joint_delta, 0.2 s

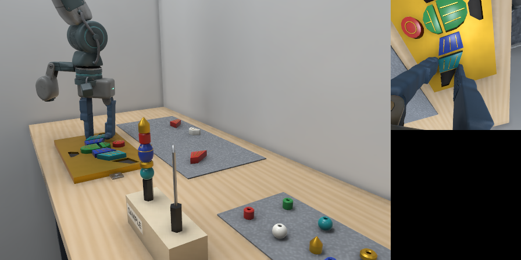R joints -2 36 118 7 28 -43, 492 32 22, -4 5 -100, -63 78 7, 38. Torso joints 224. Base. Camera 84 -739 269, 69 67 -28, 69 -73 -2

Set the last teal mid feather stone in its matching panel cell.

R501499502507496493515 B500500500
